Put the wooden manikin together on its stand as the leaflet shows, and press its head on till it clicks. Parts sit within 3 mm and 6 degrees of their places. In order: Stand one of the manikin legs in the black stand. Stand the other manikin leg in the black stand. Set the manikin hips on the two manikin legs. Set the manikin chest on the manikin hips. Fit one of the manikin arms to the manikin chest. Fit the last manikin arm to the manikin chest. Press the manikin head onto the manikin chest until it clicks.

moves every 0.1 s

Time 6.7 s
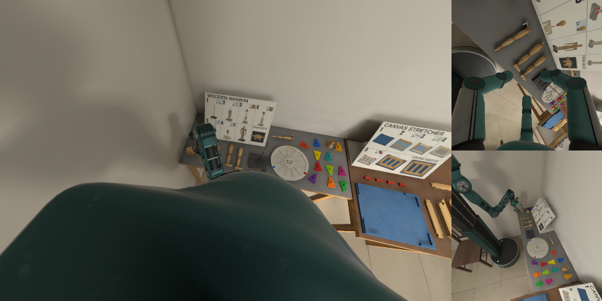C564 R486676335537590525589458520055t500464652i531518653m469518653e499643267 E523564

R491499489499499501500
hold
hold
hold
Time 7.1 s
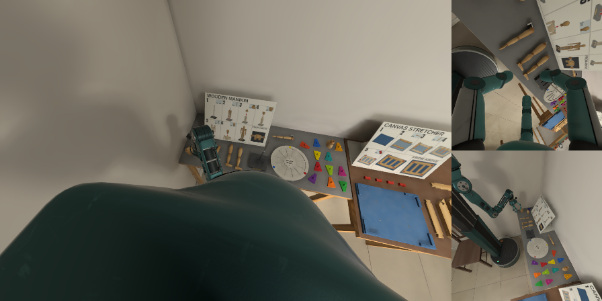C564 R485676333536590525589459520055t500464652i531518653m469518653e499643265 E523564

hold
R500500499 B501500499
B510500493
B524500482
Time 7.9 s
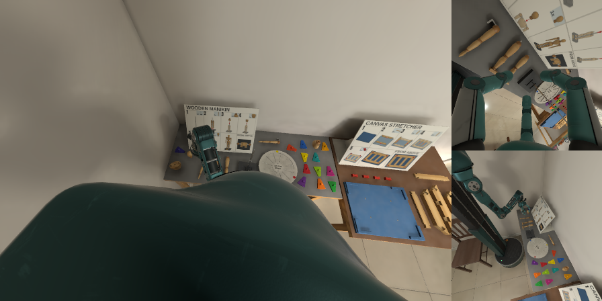C564 R485677333536590525589459520055t500464652i531518653m469518653e497643261 E523564

B555498459
B545498466
B531499477
B514500491
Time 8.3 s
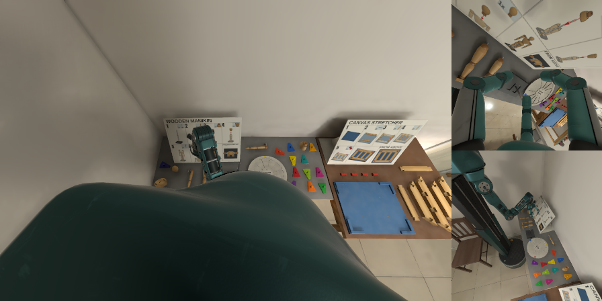C564 R485677333536590524589459520055t500464652i531518653m469518653e498643263 E523563

R497498497
hold
hold
hold
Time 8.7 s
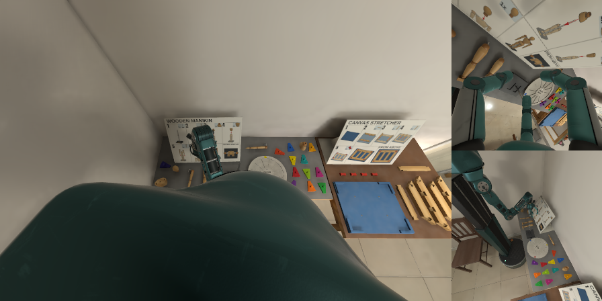C564 R485676334536590525589459520055t500464652i531518653m469518653e500643266 E523564

R502501502
hold
hold
hold
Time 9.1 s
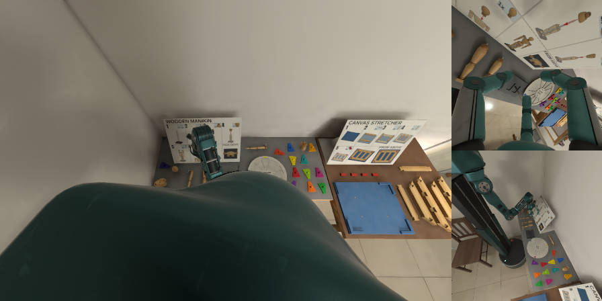C564 R485676333536590525589459520055t500464652i531518653m469518653e499643265 E523564

R492506492501503503500
R486514487502507506500
R482524484500509510500
R482531483497509513500
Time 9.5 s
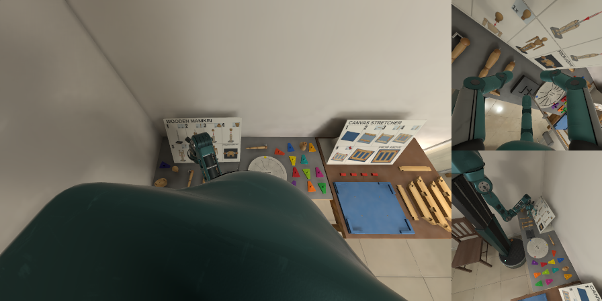C564 R479683328529593522594468511055t500464652i531518653m469518653e500644260 E523564

R484534484493508516500
R487534487491507517500
R488532490490507518500
R490529491491507517500
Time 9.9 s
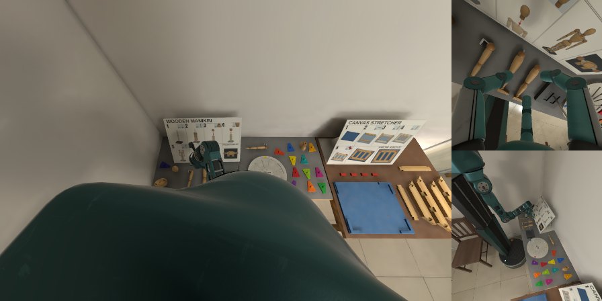C564 R473697323507599507600492503055t500464652i531518653m469518653e503645256 E523564

R494525494494505512500
R498521497
R499513499
R500506500
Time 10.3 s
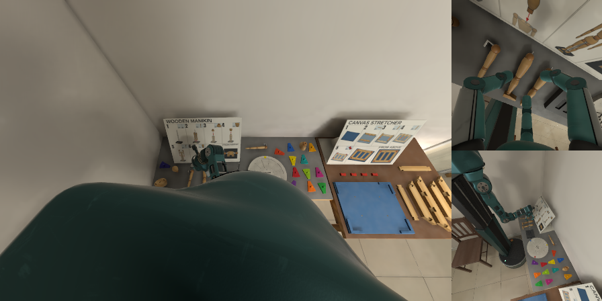C564 R471705321500600503600500500055t500464652i531518653m469518653e504645255 E523564

R500502500
hold
hold
hold
R500511500
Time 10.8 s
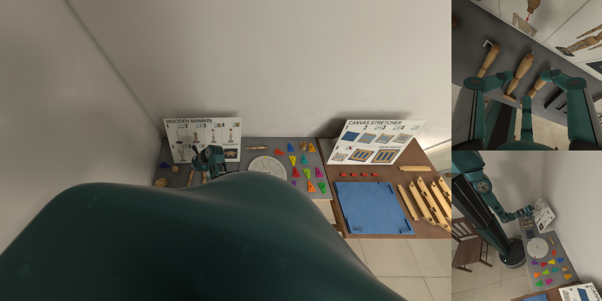C564 R471705321500600503600500500055t500464652i531518653m469518653e504645255 E523564

R500522500
R500528501
R500527501t500502501i499499500m501499500
R500523501t500503500i495497499m505497499
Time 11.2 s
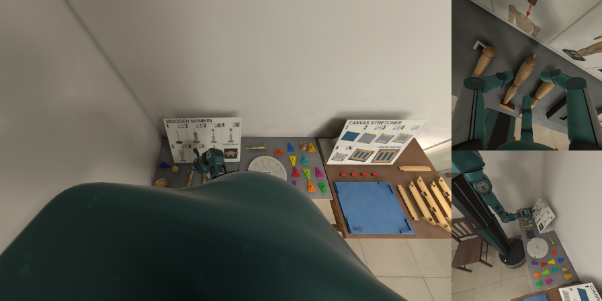C564 R471715321500600503600500500055t500464652i531518653m469518653e503645256 E523564

R500517500t500501500i499499500m501499500
R500509500
hold
R500500501
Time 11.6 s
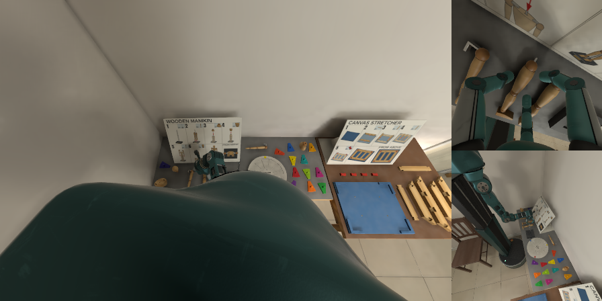C564 R471720322500600503600500500052t500465652i529517653m471517653e503645258 E523564

Rt500503500i497498500m503498500
Rt500505500i495497500m505497500
hold
Rt500505500i495497500m505497500
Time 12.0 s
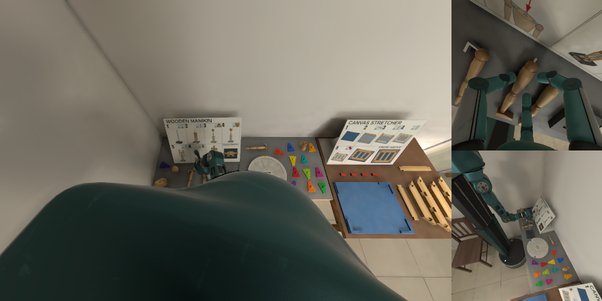C564 R471720322500600503600500500042t500470652i525514653m475514653e503645258 E523564

Rt500505500i495497500m505497500
Rt500505500i495497500m505497500
Rt500505500i495497500m505497500
Rt500505500i495497500m505497500
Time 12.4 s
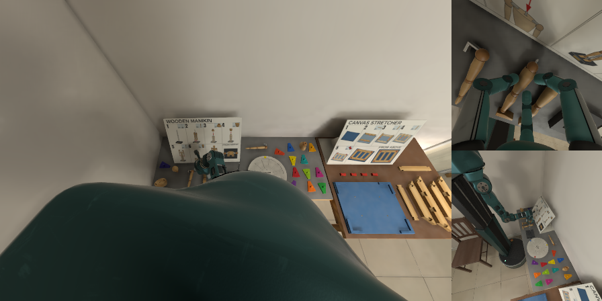C564 R471720322500600503600500500030t500476652i520511653m480511653e503645258 E523564

Rt500505500i495497500m505497500
Rt500499500i499500500m505497500
Rt500499500m505497500
Ri500500499m505497500
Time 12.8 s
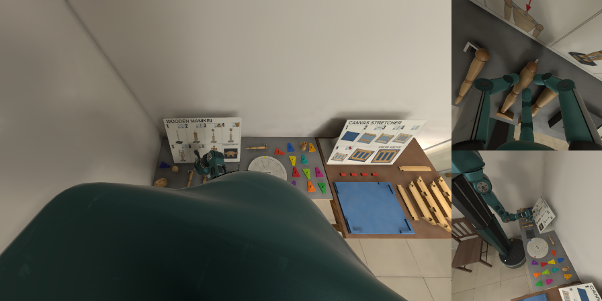C564 R471720322500600503600500500025t500475653i519511653m486508653e503645258 E523564

Rt500502499i497498499m501499499
Rt500507498i492495497m505497497
Rt500511496i487493494m510494494
Rt500513495i486492493m513492492
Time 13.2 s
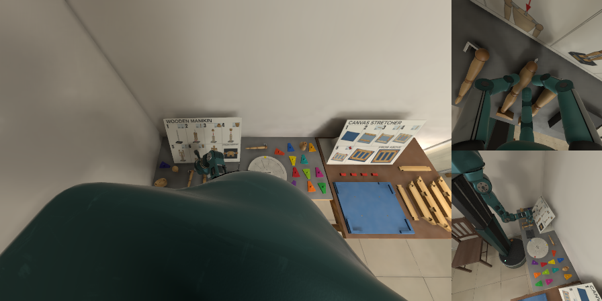C564 R471720322500600503600500500020t500476653i515509652m488507652e503645258 E523564

hold
R499497500t500510496i490494495m509495495
R499492499t500506498i497499499m503499499
R499486500t500505498i501500500
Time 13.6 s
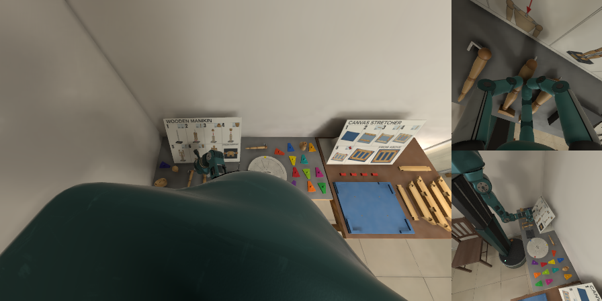C564 R471718321500600503600500500006t500483650i509505649m494504649e503645257 E523564

R500481500t500501500i500500501m500500501
R500479500t500502500i497498499m502499499
R501480500t500500502i501501503m499501503
R500485500t500500502i501500503
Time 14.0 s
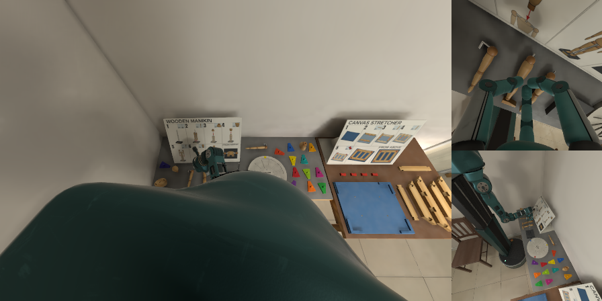C564 R471709322500600504600500500007t500484651i510506651m493504651e503645256 E523564

R500491500t500501502i500500503m499500503
R500496500t500503501i497498501m502499501
Rt500504500i496497500m504498500
Rt500505500i495497500
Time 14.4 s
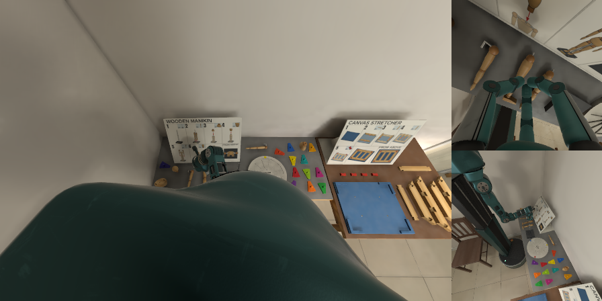C564 R471708322500600503600500500003t500487652i508505653m494504653e504645255 E523564

Rt500501500i503502500m495503500
Rt500493500i508505499m490506499
Rt500487500i513508499m486508499
Rt500483500i516509500m483510500
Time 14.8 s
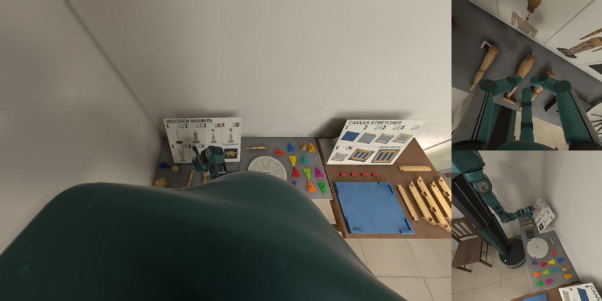C564 R471708322500600503600500500022t500480652i516509652m484509652e503645255 E523564

Rt500482500i517510500m483510500
Rt500487500i513507500m487507500
hold
hold
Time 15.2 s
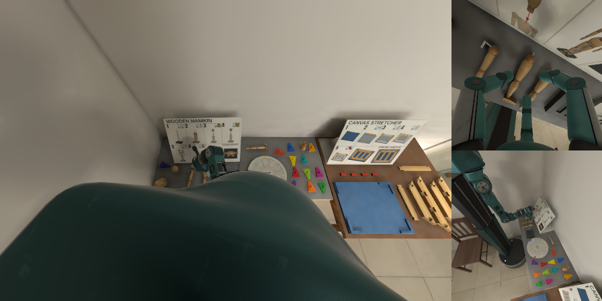C564 R471708322500600503600500500055t500464652i531518653m469518652e503645255 E523564

hold
hold
R501509500
R502519501500499501500
R502524501
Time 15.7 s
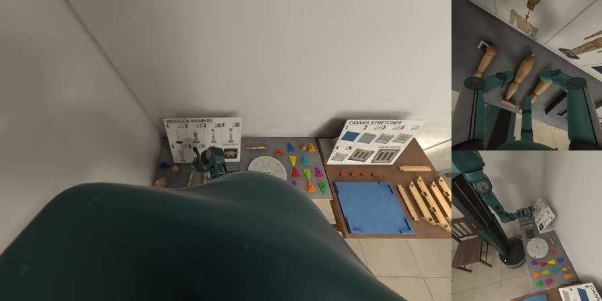C564 R472711322500600503600500500055t500464652i531518653m469518652e503645256 E523564

R501523501t500502500i499499500m501499500
R500520501500500500500t500503499i496498499m503498499
R500515501t500502500i499499500m501499500
R500508500t500503499i496498499m503498499
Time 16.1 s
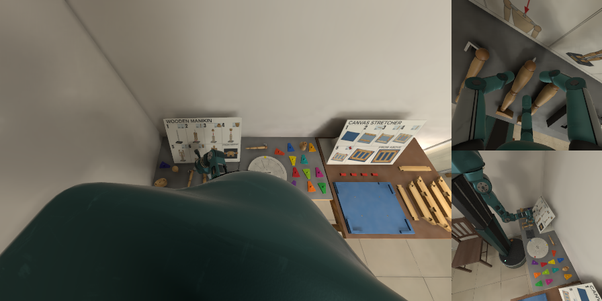C564 R472720322500600503600500501051t500466652i529517652m471517652e503645258 E523564

Rt500499501i501500501m500500501
hold
R500500500t500501501i499499501m500500501
Rt500505500i495497500m504498500
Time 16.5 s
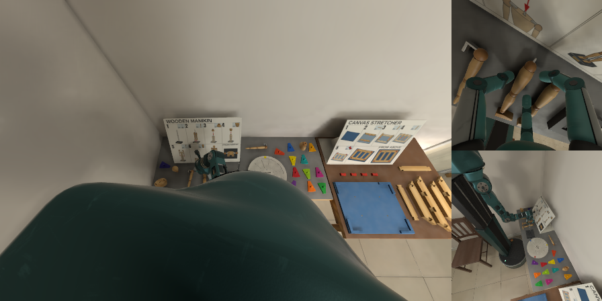C564 R472720322500600503600500501050t500467653i529517653m471517652e503645258 E523564

Rt500506500
Rt500506500i495497500m504498500
Rt500506500i495497500m504498500
Rt500506500i495497500m504498501
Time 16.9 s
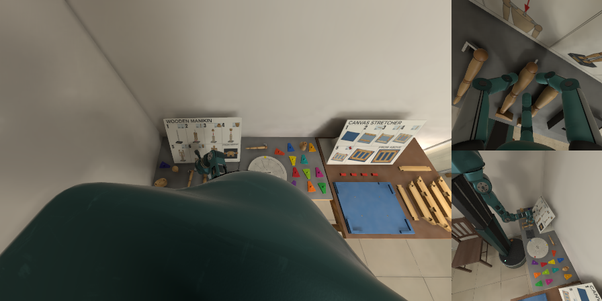C564 R472720322500600503600500501037t500474653i522513653m476514652e503645258 E523564

Rt500506500i495497500m504498500
Rt500506500i495497500m504497500
Rt500500499i499500499m505497499
Rm505497500
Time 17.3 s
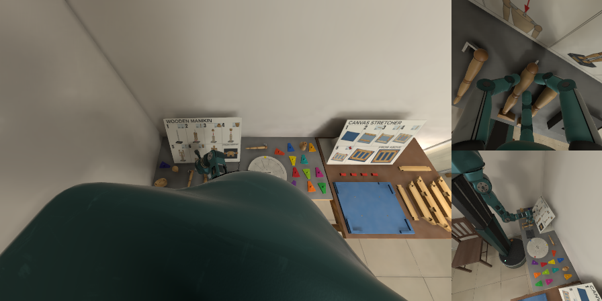C564 R472720322500600503600500501030t500477653i521512653m481511652e503645258 E523564

Rm504498500
Rm504498500
Rt500502499i497498499m502499499
Rt500507498i492495497m507496497
Rt500511496i487493494m511493494
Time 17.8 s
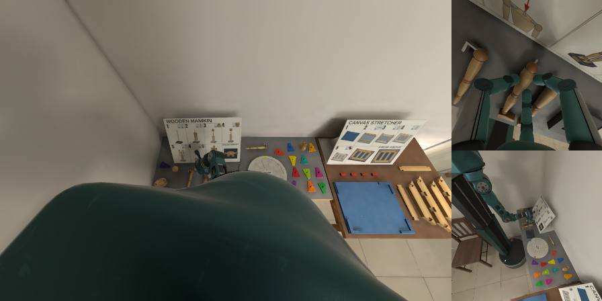C564 R472720322500600503600500501025t500477652i518510652m484509652e503645258 E523564

Rt500512495i488493494m512493493
Rm510494494
Rt500511496i491494495m509494495
Ri491494495m508494495
Ri491494495m508494495
Ri491494495m508494495
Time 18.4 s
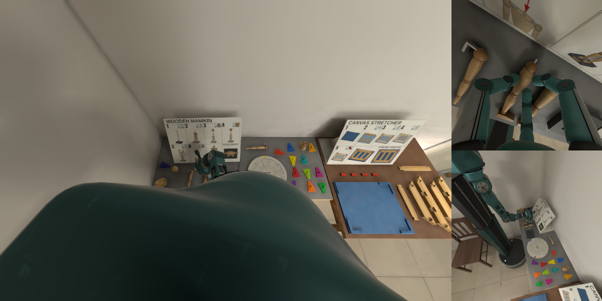C564 R472720322500600503600500501023t500476652i517510651m486508651e503645258 E523564

R500499500i492493495m508494495
R500496500i492493495m507494495
R500491500i492493495m507493495
R500485500t500512495i492493495m506494496
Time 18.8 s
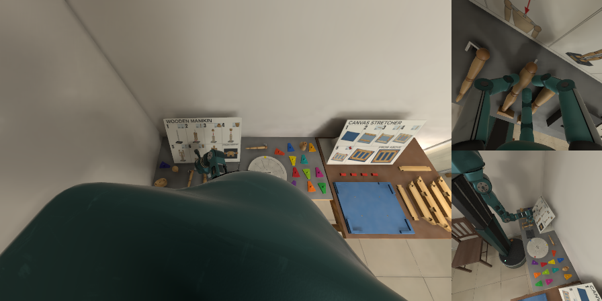C564 R472718322500600503600500501017t500479651i514508650m489507649e503645258 E523564

R500480500i492493496m505494497
R500479500t500505498i494497498m506497498
R500480500t500502500
R500485500t500495505i505503506m495503506
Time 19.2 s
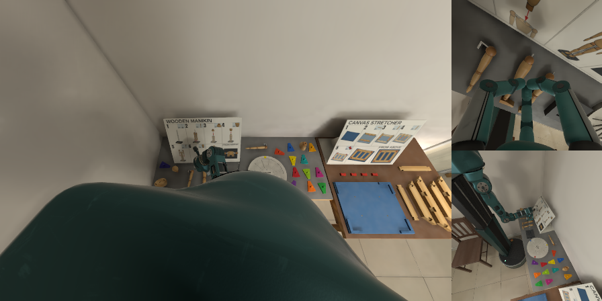C564 R472710322499600504600500501002t500488648i508504647m494504647e503645256 E523564

R500491500t500496505i505503505m496502505
Rt500498503i503502504
Rt500503501i498499501m502499501
Rt500505500m504498500
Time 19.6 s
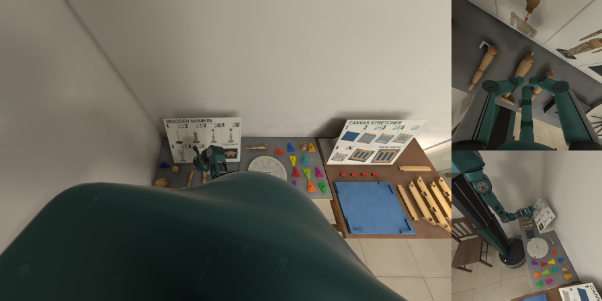C564 R472708322500600503600500501008t500486652i511506652m491505652e504645256 E523564

Ri496498500
Rt500505500i496498500m504498500
Rt500505500i496498500m504498500
Rt500496500i504502500m494503500
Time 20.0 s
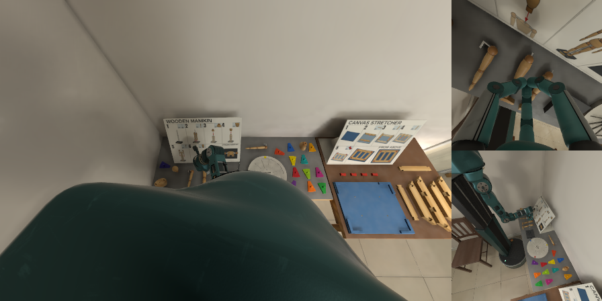C564 R472708322500600503600500501001t500491653i508505653m493504653e504645256 E523564

Rt500489500i509505500m489506500
Rt500484499i514508499m485509499
Rt500482500i516509500m483510500
Rt500482500i517510500m483510500
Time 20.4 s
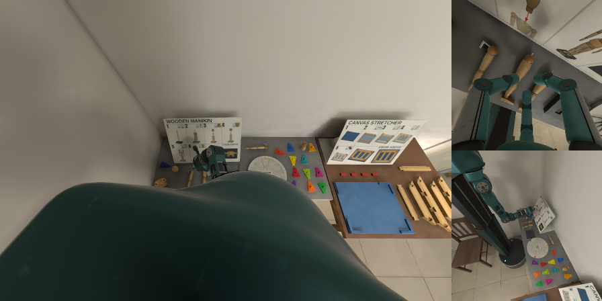C564 R472708322500600503600500501035t500473652i522513652m478513652e504645256 E523564

Rt500488500m488507500
Ri507504500
hold
hold
hold
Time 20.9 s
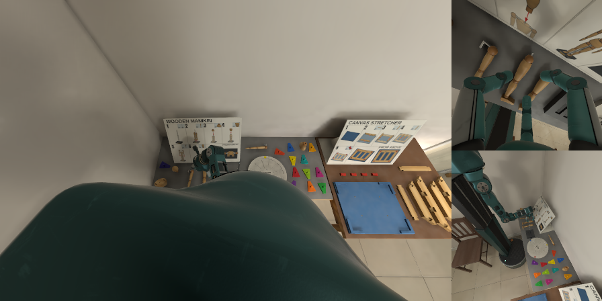C564 R472708322500600503600500501056t500464652i531518652m469518652e504645256 E523564

R498509500500501500500
R497519501
R497525501500501499500
R499525501t500502500i498499500m502499500
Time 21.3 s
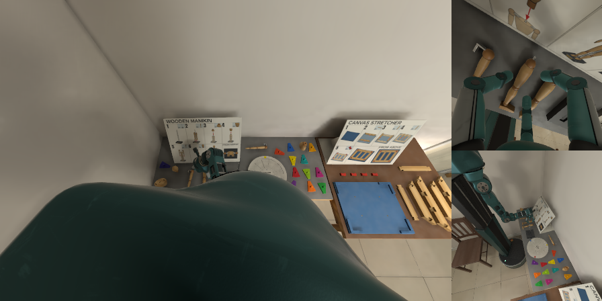C564 R471716322501600503600499499056t500464652i531518652m469518652e503645257 E523564

R500522501t500503499i496497499m504498499
R500517500t500502500i499499500m502499500
R500509500t500503499i496498499m504498499
Rt500500501i501501501m499500501
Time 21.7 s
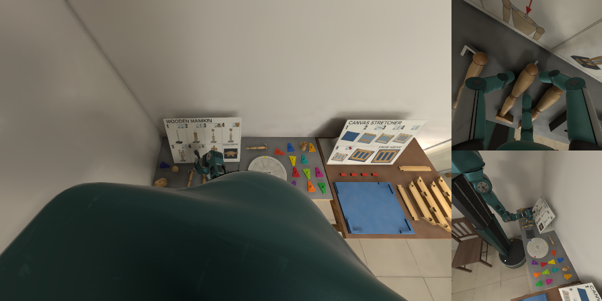C564 R471722323501600503600499500049t500467652i528516652m472516652e503645259 E523564

hold
Rt500501501i499499501m501499501
Rt500505500i496497500m504497500
Rt500506500
Rt500506500i495497500m505497500
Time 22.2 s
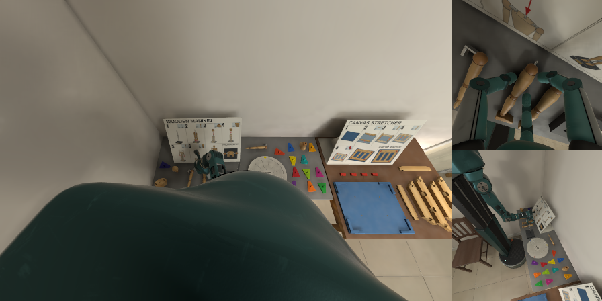C564 R471722323500600503600500499042t500471653i525515653m475515653e503645259 E523564

Rt500505500i495497500m505497500
Rt500505500i495497500
Rt500505500i495497500m505497500
Rt500501500i499500500m505497500
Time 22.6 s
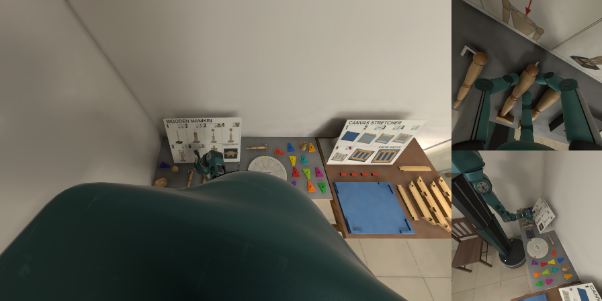C564 R471722323500600503600500499032t500476653i522513653m479512653e503645259 E523564

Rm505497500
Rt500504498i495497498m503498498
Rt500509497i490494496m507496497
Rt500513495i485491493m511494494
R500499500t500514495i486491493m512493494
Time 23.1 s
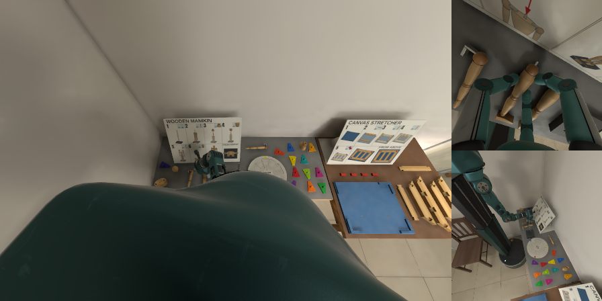C564 R471722323500600503600500499028t500476653i519511652m483510652e503645259 E523564

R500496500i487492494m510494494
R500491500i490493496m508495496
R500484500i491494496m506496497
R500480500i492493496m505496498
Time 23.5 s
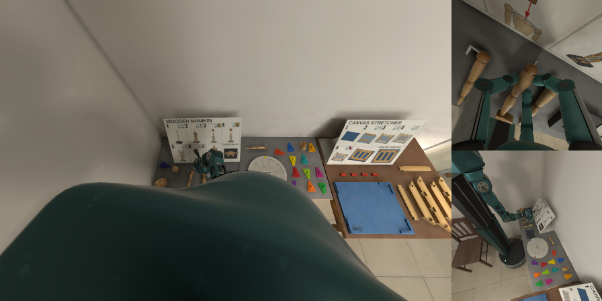C564 R471718323500600503600500499022t500476653i516509651m486508650e503645258 E523564

R500479499i490494494m508495495
R500481499
R500485500
R500490501
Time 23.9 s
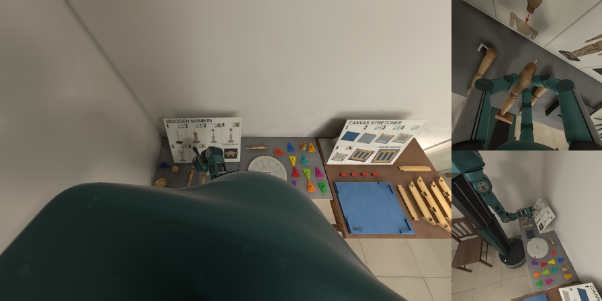C564 R471710323500600503600500499023t500476653i516509651m486508650e503645257 E523564

hold
hold
R500500500
hold
R501498501500500499500
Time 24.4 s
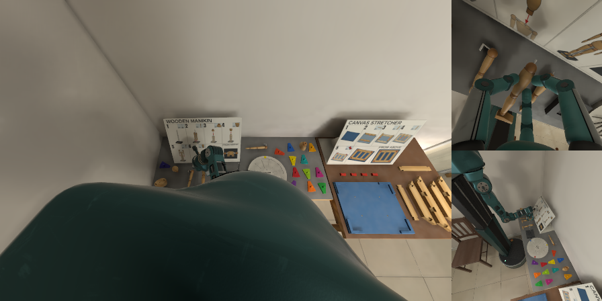C564 R471709323500600503600500499023t500476653i516509651m486508650e503645257 E523564

R508491506502500494500
R516481511505500487500
R524469516507502481500
R529461517509505478500
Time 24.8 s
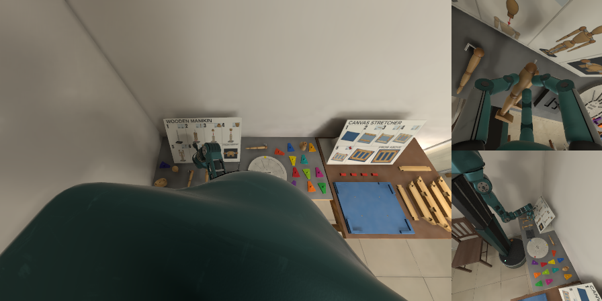C564 R477702327517598509599484498023t500476653i516509651m486508650e502645257 E523564

R532454517511509477500
R532449514512512477500
R531445512514514479500
R530443510515515480500
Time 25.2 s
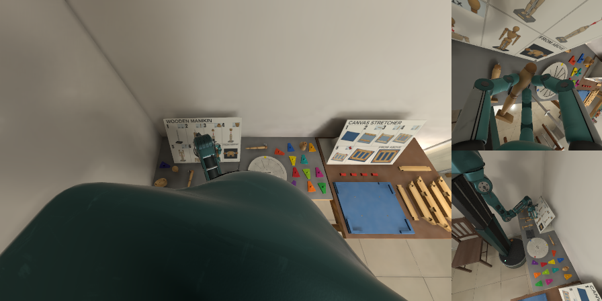C564 R491681333548586520587457478022t500476653i516509651m486508650e501645259 E523564

R528442510518515481500
R526442511520514482500
R524441510522512482500
R522440509523510482500
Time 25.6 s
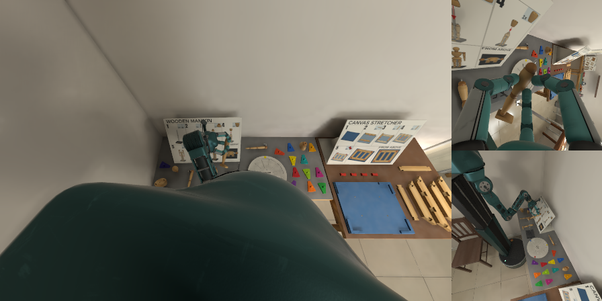C564 R503657338571564529568447449022t500476653i516509651m486508650e498644261 E523564

R519439505523510482500
R518439500522510483500
R516439494521510483500
R515439489521510484500
